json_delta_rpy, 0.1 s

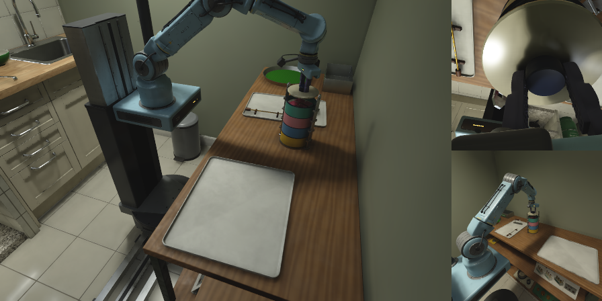R 680 62 251, -1 1 -100, 50 -87 -1, 33. Camera 725 -915 659, -27 74 -61, 94 34 0

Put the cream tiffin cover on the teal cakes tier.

{"arm": {"position": {"x": 0.1, "y": 0.3, "z": -8.6}, "rotation": {"roll": -0.1, "pitch": 0.3, "yaw": 0.0}, "grip": 0.00}}
